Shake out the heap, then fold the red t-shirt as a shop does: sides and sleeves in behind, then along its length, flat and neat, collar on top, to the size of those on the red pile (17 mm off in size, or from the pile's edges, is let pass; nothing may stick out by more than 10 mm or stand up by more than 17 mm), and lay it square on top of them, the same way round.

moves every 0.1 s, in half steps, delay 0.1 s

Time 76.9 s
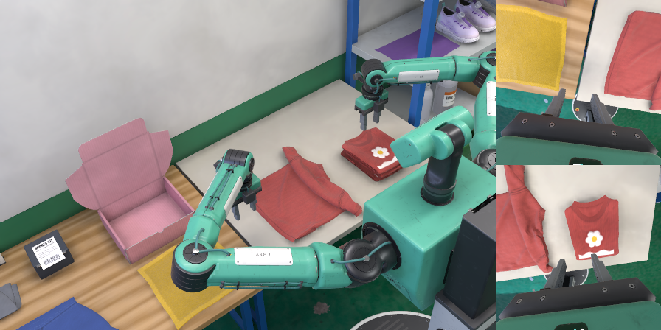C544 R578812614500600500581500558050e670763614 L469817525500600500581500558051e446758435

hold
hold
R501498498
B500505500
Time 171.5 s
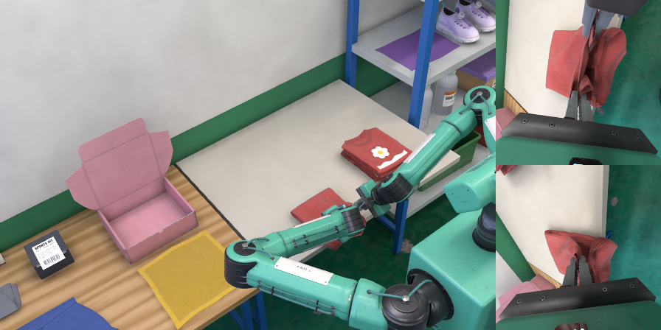C544 R558852553447576537548563439005e657776583 L535852535476576560549563439004e473786453

R513518482515500510500 L513518482513500509500
R512518484512500511500 L513518482512500511500
R508510489507500507500 L508510489509498509500
L503502495503498502500
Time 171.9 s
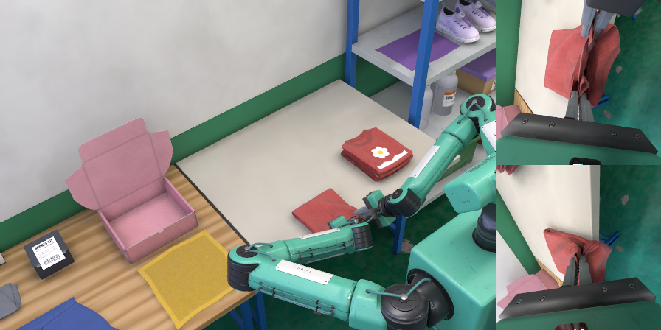C544 R560856550441569542544571445005e657782583 L538856532472569566544571445004e474791455

hold
hold
hold
hold
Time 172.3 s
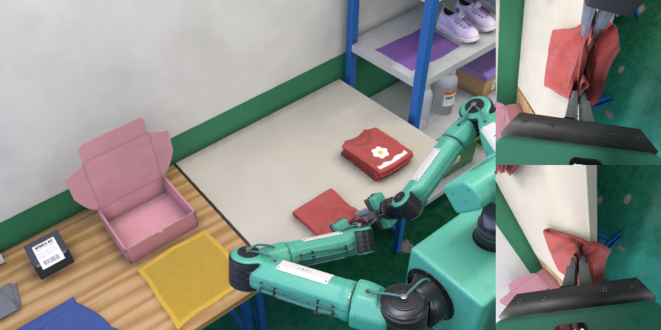C544 R560857550441568543543572446005e657783583 L538856531471568567544572446004e474792455

L500500500
R500500500 L499500502
L498500499
hold
hold
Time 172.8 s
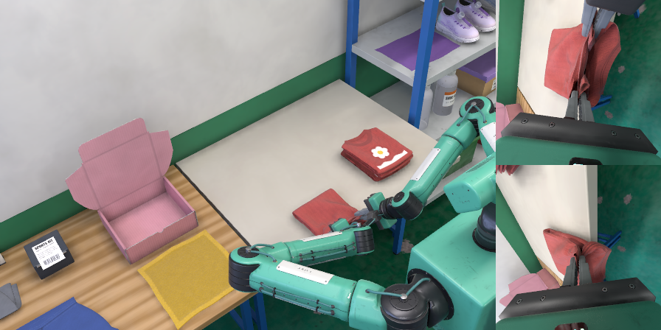C544 R560857550441568543543572446005e657783583 L538857532471568567544572446004e474792455

hold
R501496498500500500510 L500498500500500500505
L500496500500500500510
R500494500 L500494500
R500494500500500500507 L502494501500500500508
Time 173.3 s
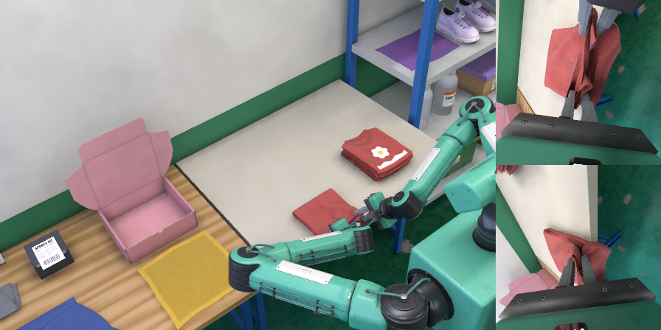C544 R560857550441568543543572445015e657783583 L538856532471568567544572446014e474792455

hold
R500496500 L500496500
hold
R501498498 L502498497
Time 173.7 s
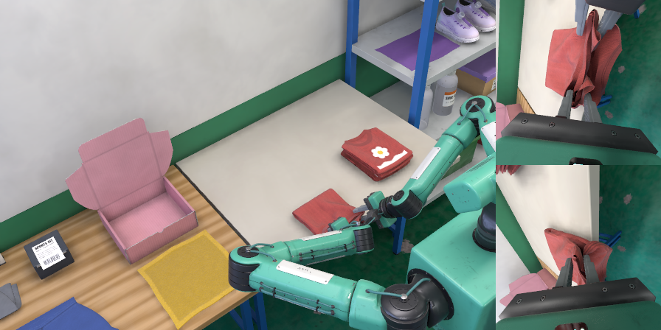C544 R560856550441568543543572445022e657782583 L537856532471568567544572446022e474792455

R507498490e496494499 L507498490
R512500484 L512498484
R512498479 L514498480
R515500479 L515500479e501496506
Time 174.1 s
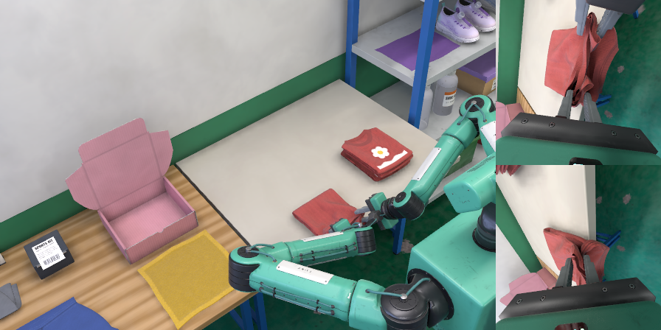C544 R562856548441568543543572445022e656782583 L539856529471568567544572446022e474792455

R515500479498500499500 L514500480498500499500e502500504
R514500480 L514500480e500506500
R514498480 L514498480e500502503
R515500482498500499514 L513500478498502499514e498500499
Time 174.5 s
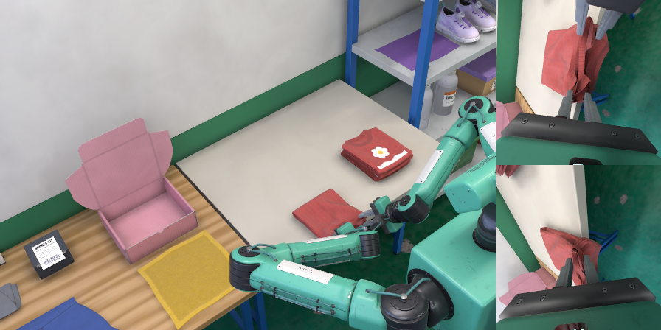C544 R564856544441569542543571445022e656783583 L542856526471569566544571445022e475793456

R526500491493496500500 L501500471500508493500
R537500499488492504516 L487500466502512487518
R543500501487490505500 L483500461502514484500
R540500502487492505500 L485500462500516486500
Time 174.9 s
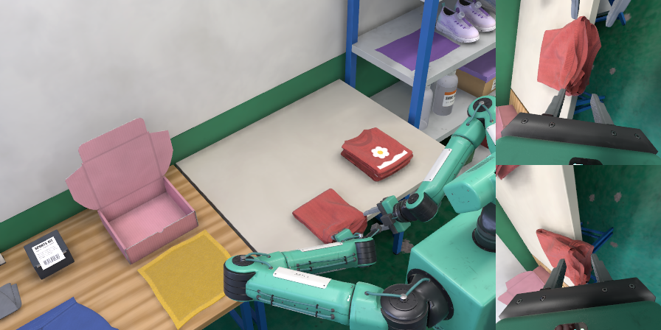C544 R571856543439571536545568442050e663783583 L541856520480571568545568443050e471792448

R524498500490494503500 L490498476500510490500
hold
R502500501
hold
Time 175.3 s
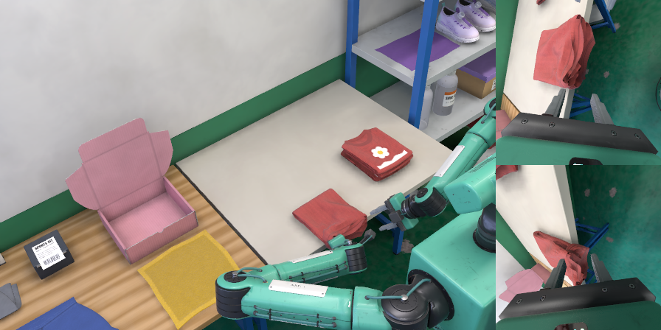C544 R575856543436571530546566440050e675783583 L539856516489572569546565440050e467791435

L501500498503500502500
L502504494512500511500
L501510491522500518504
L504512491527500521500e509550509
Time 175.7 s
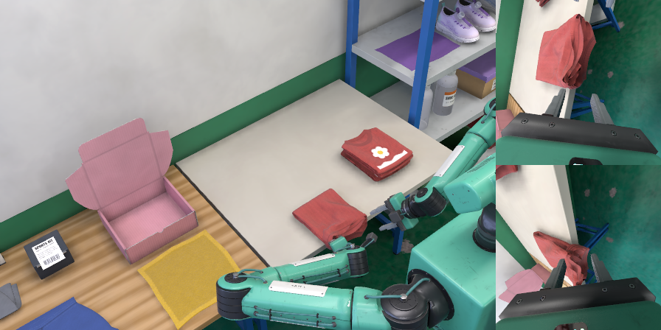C544 R575856543436571530546566440050e676783583 L539857515485567573542571444050e467793436

L504512491530498524500e511554513
L505510489530498524500e512554511
L504510488528500522504e516550509
L504510488528500522500e515552503
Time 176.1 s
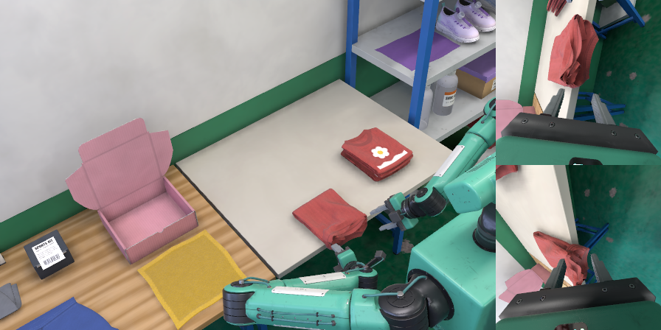C544 R575856543436571530546566440050e675783583 L540860513474543586527589463058e471807438

L505508489528500522500e517562493
L506508487528500522500e521570481
L505510489528498522504e520570475
L503514495529498521500e523568475
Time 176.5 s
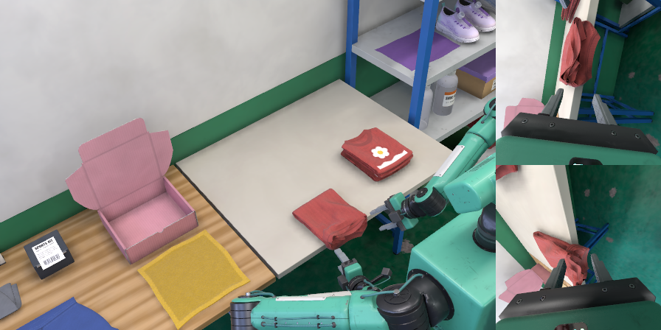C544 R575856543436571530546566440050e675783583 L541862511468520593512598483062e474822435

L503516500529496521500e526566477
L503518502529496521500e529564479
L505518503531496519504e531560480
L506520502531496519500e533558481
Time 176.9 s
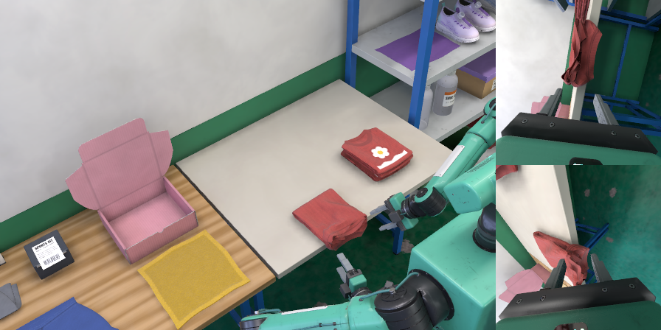C544 R575856543436571530546566440050e675783583 L542867511464494593497600506066e481836430

L504518501529496521500e532552486
L504518501529496521500e531544498
L504518501528496520504e533542499
L506520499528496520500e536544494
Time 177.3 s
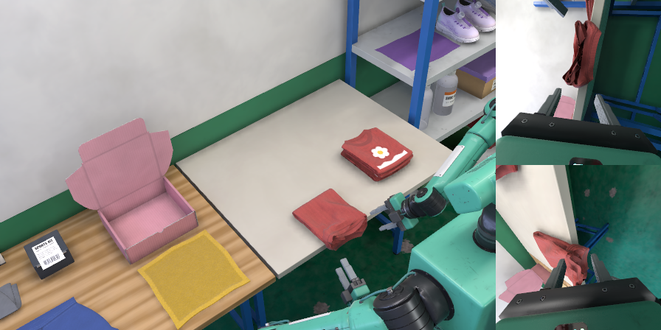C544 R575856543436571530546566440050e675783583 L542870512464471589483595525070e486844428

L507518497527496517500e536544491
L504510498516496512500e523528495
hold
L500500500500500500500
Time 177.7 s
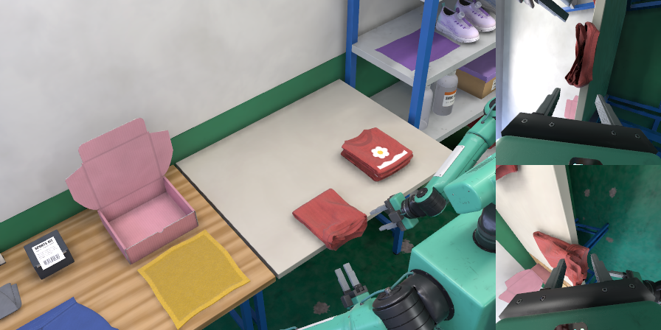C544 R575856543436571530546566440050e675783583 L543874512466454582473588538070e493852427

hold
hold
R500518476486496500510 L500498497
R499538453472494498500e508540499
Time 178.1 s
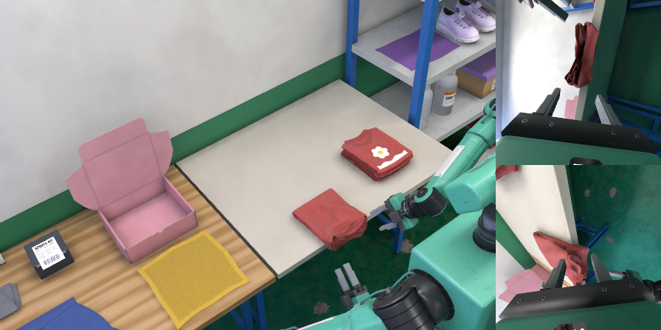C544 R575857542436572529546565439050e675783583 L543874512466454582473588538070e493852427

R499542446468492497500e511544498 L501498498
R501536447465492497500e510530497
R502532445464494499500e507522497
R503528443464494499500e504518498
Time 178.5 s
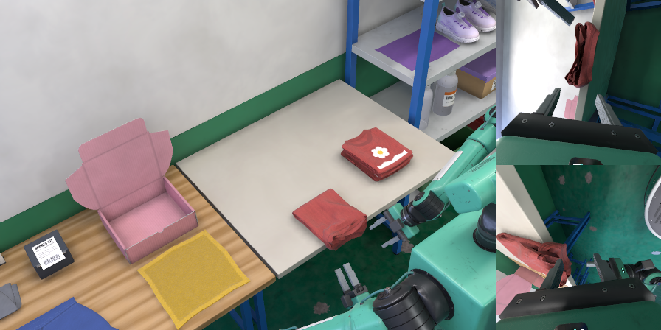C544 R575866529437577503551545426060e677792582 L543874512466454582473588538070e493852427

R502524445466494500500e501516498
R502520445464496502500
R501514447464496502500
R500510448464498502500
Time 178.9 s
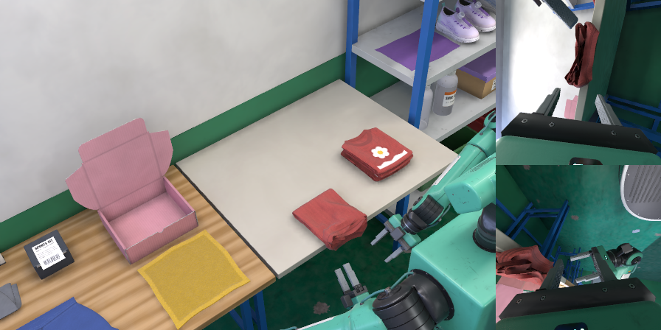C544 R575871518437575481553524419060e678796582 L543874512466454582473588538070e493852427

R499508450464498502500
R499504453464498502500
R500500456463500503500
R498496457465502505500
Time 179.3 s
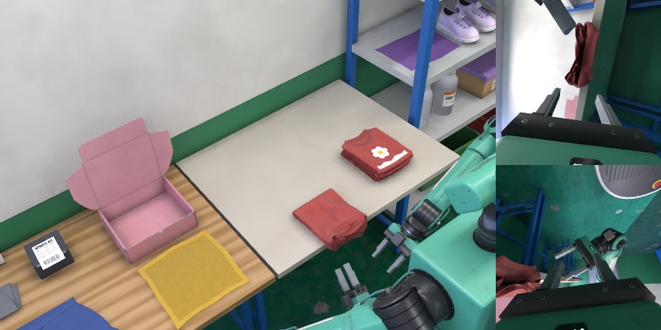C544 R575872508436566461553502415060e679801581 L543874512466454582473588538070e493852427

R498492462465504505500
R497490466465504505500
R495488469467504506500
R495486472465504507500
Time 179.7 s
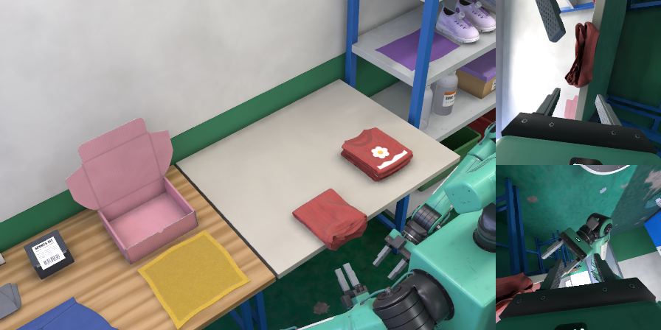C544 R574871501433554449551484415060e680804580 L543874512466454582473588538070e493852427

R495484477465506507500
R494484481465508507500
R493482485467508509500
R493480490468510507500
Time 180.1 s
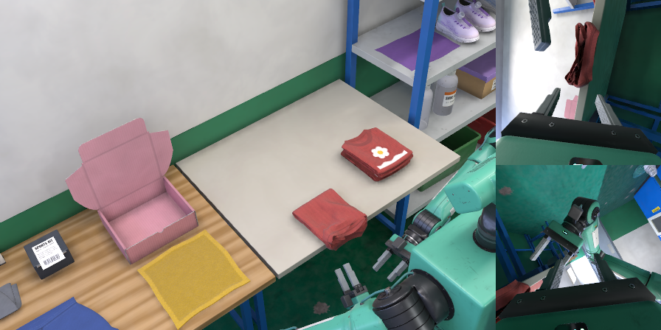C544 R573867497427535441548465420060e681809579 L543874512466454582473588538070e493852427

R492480494468510507500e511530488
R492480497467512509500e516534487
R493480503469512510500e518532486
R494482508469514510500e518530486
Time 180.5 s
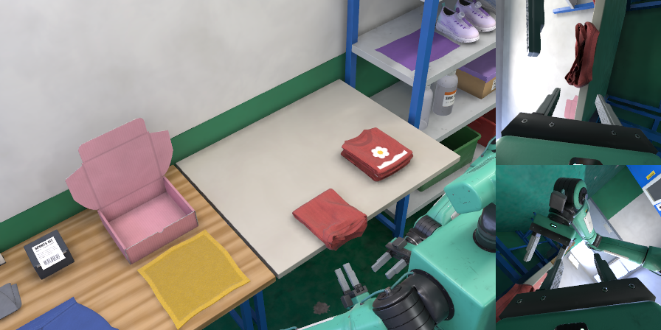C544 R571863496421516441544449426060e683815577 L543874512466454582473588538070e493852427

R495484514470516508500e516530484
R495484518470516508500e520534482
R495484521470516511500e525538478
R497484522471518509500e525538476
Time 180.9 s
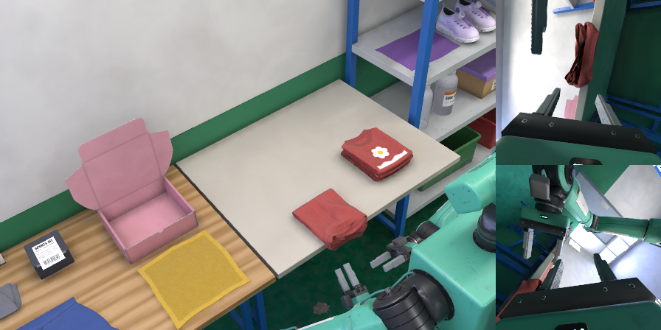C544 R569860501413496450540434436060e689824572 L543874512466454582473588538070e493852427

R498488528471518509500e522532479
R500492532473520510500e519530479
R502494536473522510500e519528479
R505496538474522509500e521526478
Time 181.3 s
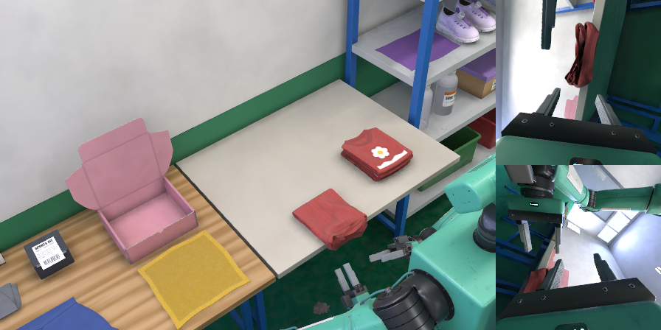C544 R569858507408482464536425444060e692829568 L543874512466454582473588538070e493852427

R507498542476522510500
R510500544476522510500
R512502545477524508500
R516508546477526508500
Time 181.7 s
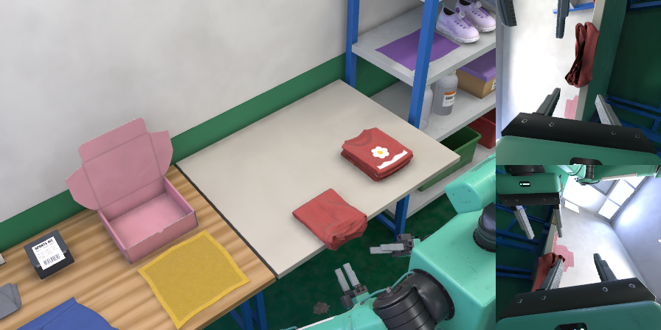C544 R571858518405470487532417454060e698835562 L543874512466454582473588538070e493852427

R519510545479526509500
R523512548479526509500
R527514548481526509500
R531516549481528509500
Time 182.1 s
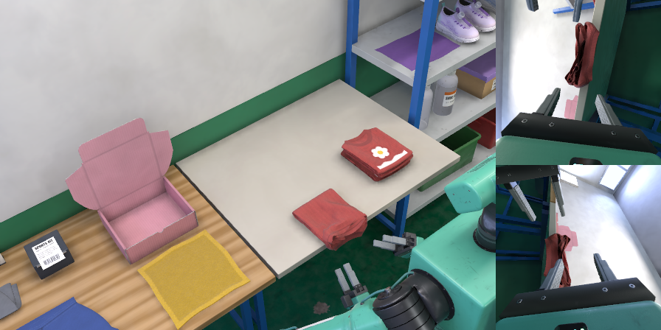C544 R575861527407464508530413461060e701839559 L543874512466454582473588538070e493852427

R534518549483528507500
R537520548484530506500
R541524546485530507500
R545524544487530508500e511514481
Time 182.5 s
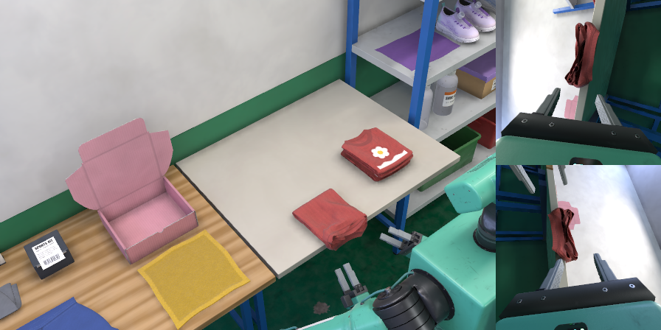C544 R583865538413462532527410466060e706842553 L543874512466454582473588538070e493852427

R549526542487530508500e513514482
R553526540488532506500e515514479
R557528538489532505500
R552526530489530505503
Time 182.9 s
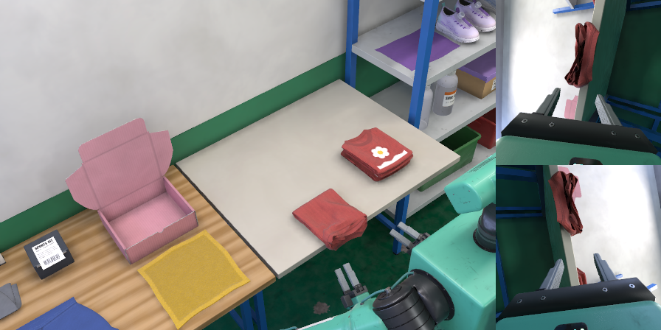C544 R594871547425462554524408468060e709845549 L543874512466454582473588538070e493852427

R514514505497518505500
R471502479502506504500
R450496467505502503500
R449496464507500505505
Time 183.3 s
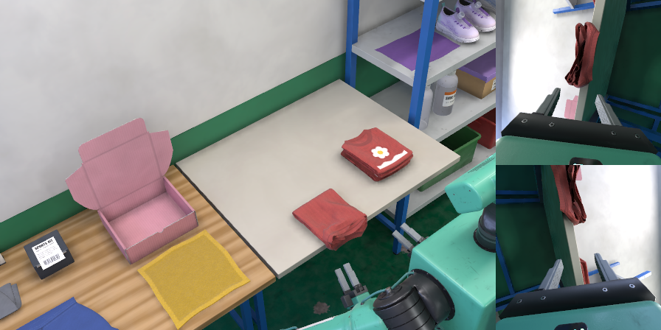C544 R594874547432461563523408468063e708850545 L543874512466454582473588538070e493852427

R449496464507500505500e448534490
R449498464507500505500e445532491
R449498464505500503500
R453498467505500503500
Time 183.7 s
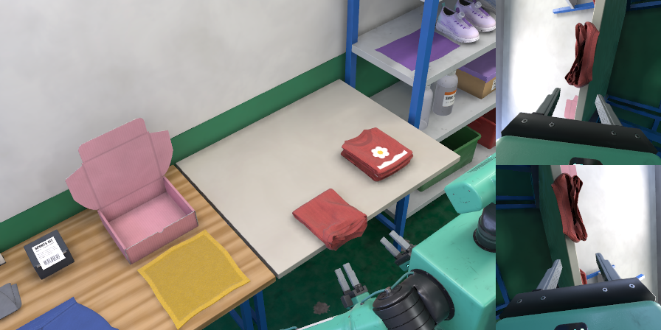C544 R583874540434456561526411463068e697858542 L543874512466454582473588538070e493852427

R471496479
R491498491502500501503
hold
hold
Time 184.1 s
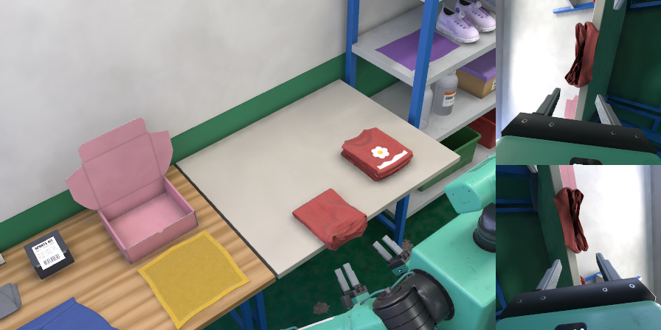C544 R578874536435454560527412461071e690862539 L543874512466454582473588538070e493852427

hold
hold
R484496501504502505500 L502498514506498502503
R469496505509504509504 L505496531512496504505
R461496507510506510500 L507496539514494505500e530524524
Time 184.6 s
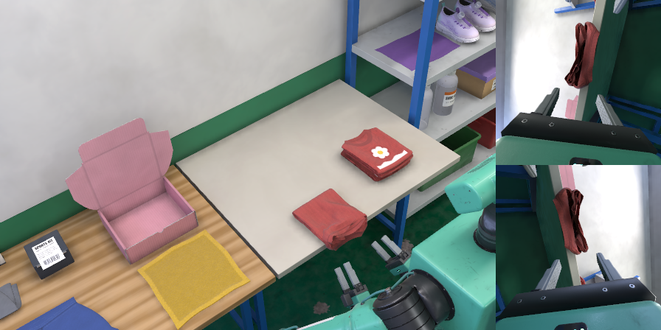C544 R575873536437451560529413459071e689863539 L543874514465451580472587541075e493852428

R464496506507506510500 L505496535513494506500e532528510
R470494511509504509500 L501494530511496505500
R477494515508500506500 L494494525508498506500
R480494518507500505500 L492492526508500506500
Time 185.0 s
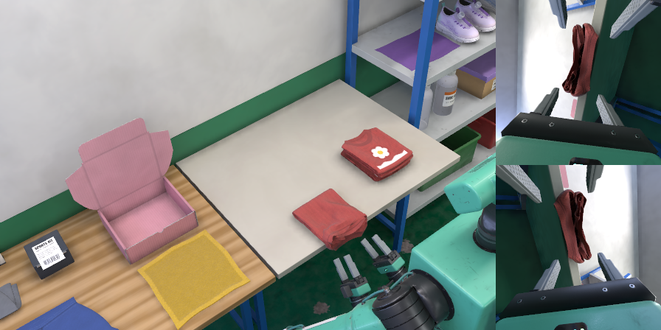C544 R568873539442443558533418452075e679866537 L544873522464443574467582547075e499857432

R481492516507500505500 L491492523507500505500
R487484511505500503500 L495484514505500503500
R495476504503500502500 L497476505
R500472500 L499472502502500501500
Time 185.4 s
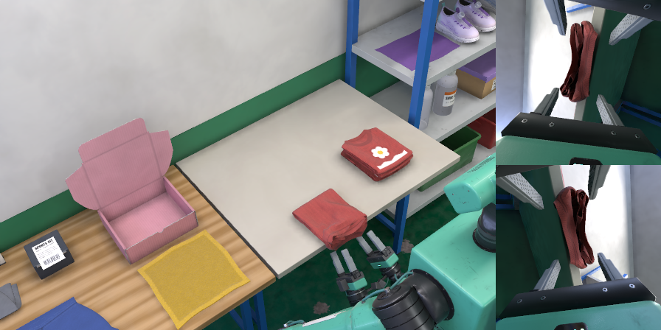C544 R565870542444439556536421449075e675866539 L542871526466439571464578551075e500856435

R501474498502500501500 L500474500502500501500
R501478498 L501478498
R502482497 L502482497
R503484495e500494510 L503486495
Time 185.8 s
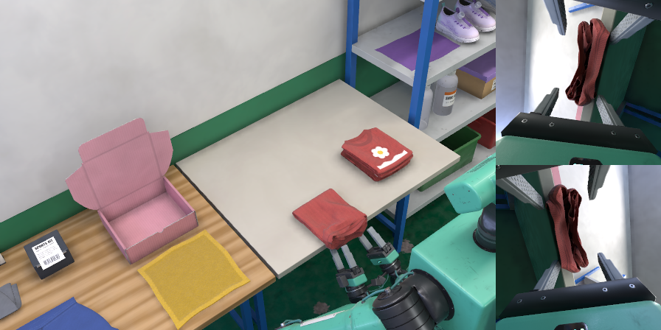C544 R565866542444438555536422449075e676865540 L542866526467438571464578551075e498855435

R503486495 L505486493
R503486495 L503486495
R503486495 L502486497
R500484500493500495500 L500484500493500495500
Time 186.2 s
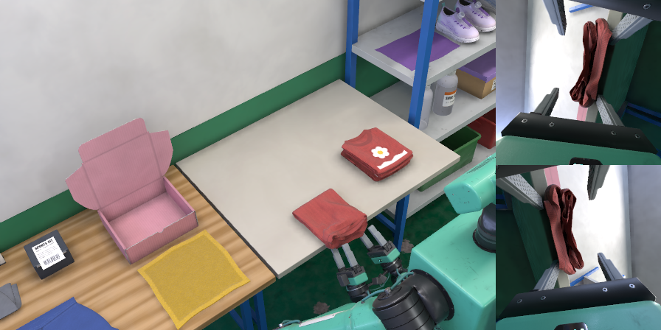C544 R565863541444438555536422449075e677864542 L542863525467438571464578551075e497854434

R497484505487500491500 L497484505487500491500e485486497
R495484507484500488500 L495482507484500488500
R495484507484500488500 L494484508484500488500
R495484507482498487500 L495486507484500488500
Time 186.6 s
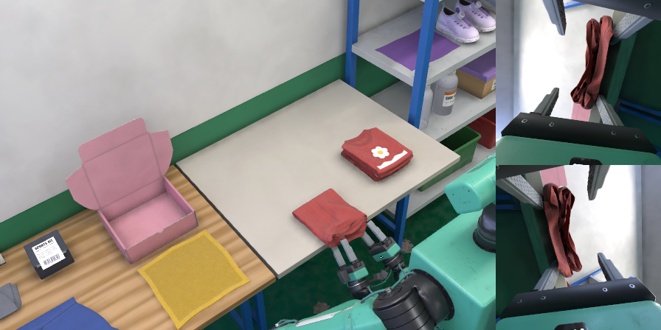C544 R564859543440449562529414458075e680863542 L541859527462450578471586542075e494851433

R495486507482498487500 L495486507482500487500
R495488507482500487500 L495488507480500486500
R495488507482500487500 L497490505482500487500
R497488505482500487500 L497488505482500487500
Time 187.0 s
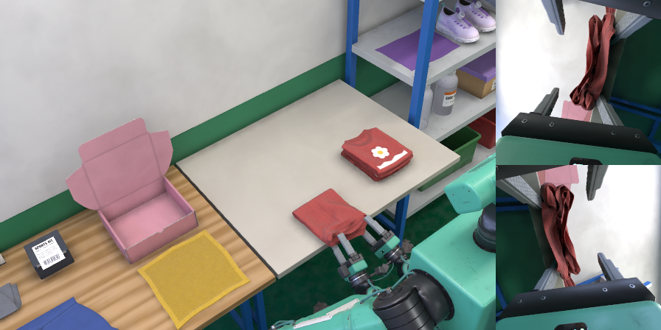C544 R563857544436463567522407469075e682862543 L540857528458463583478593530075e492850431

R498488506482500487500 L495488507482500487500e487486498
R497490505480500486500 L497488505482500487500e487484501
R497490505482500487500 L497488505483500486500e490488500
R499492502490500493500
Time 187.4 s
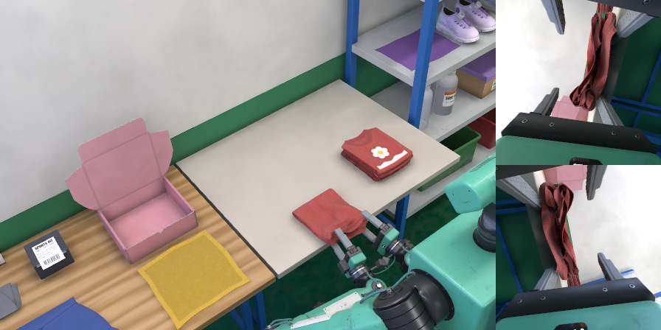C544 R562855546433479571512402483075e684861543 L539855530455479587488598517075e489847430

R500496500497500498500 L500496500497502498500
hold
L501498498
hold
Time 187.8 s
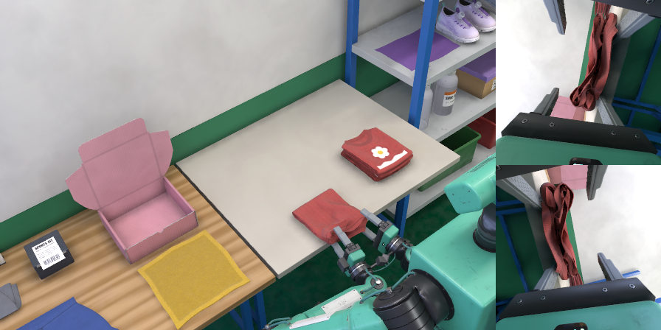C544 R562854546432483572510401486075e684861544 L539854530456483588490599514075e488846430

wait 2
R499496502495500497500 L499496502495498497500
R497492505490500493500 L497494505489498492500
R497490505487500491500e492492511 L497492505487500491500
R498492503487500491500 L495492504487500491500
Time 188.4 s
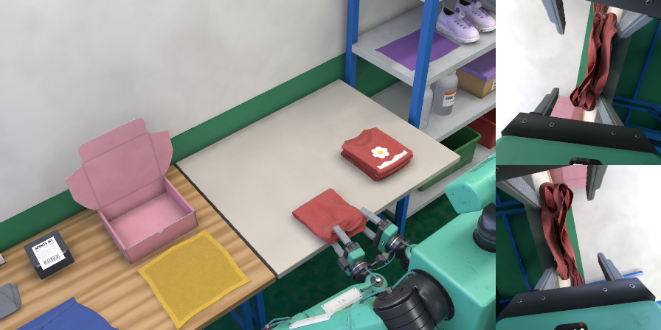C544 R561854547432487572508401490075e684861544 L539854531454488588493599510075e488846430

R498492503487500491500 L495492504487500491500
R497494505487500491500 L498492503487500491500
R497492505487500491500 L499492504487500491500
R497492505487500491500 L497492505487500491500
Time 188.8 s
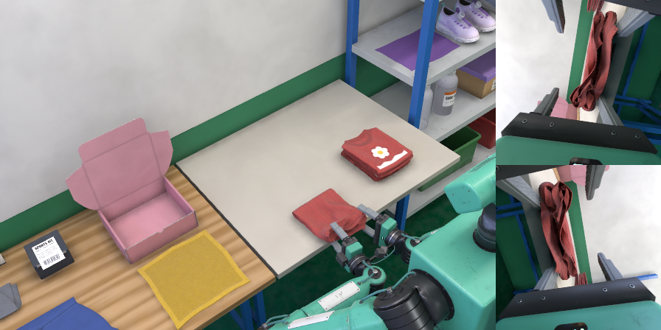C544 R560853548432500573500400500075e682860546 L538853532454500589500600500075e487844430

R495494507485500490500 L495494507487500491500
R493498510485500490500 L493496510485500490500e492484511
R493498510485500490500 L494498513485500490500e490482515
R492498511485500490500 L494498513485500490500
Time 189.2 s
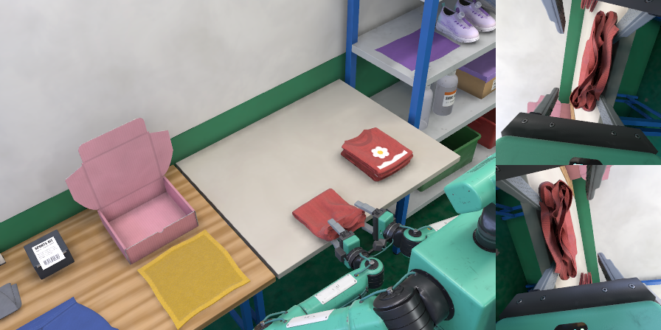C544 R559852550432513572493401510075e680858548 L536852534455513588507599490075e486842432

R492498511487500491500 L492500511487500491500
R492500511489500492500 L492498511489500492500
R492498514489500492500 L492498511489500492500
R492500511489500492500 L492500511489500492500
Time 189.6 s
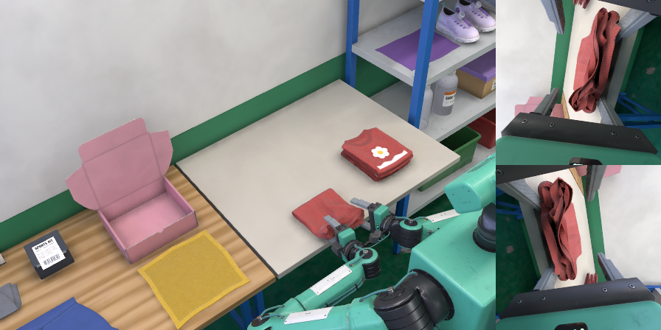C544 R557852553433526570485403521075e676856551 L534852537456526586515597479075e484839434

R495498507
hold
R501498498 L501498498
hold
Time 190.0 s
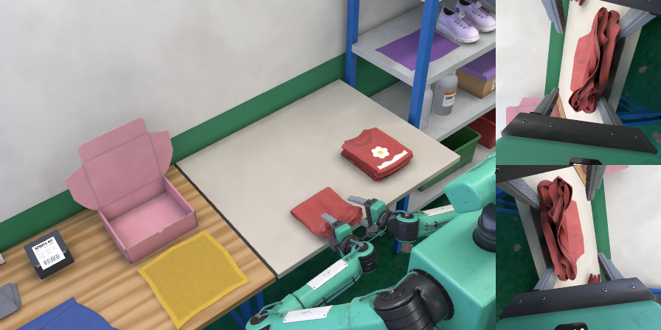C544 R556852554434531569482405525075e675856551 L533852538457530585518595475075e484838435

hold
hold
R501498498500500500492 L501498498500500500491
R501502498 L502502497
R502504497500500500491 L502504497500500500489
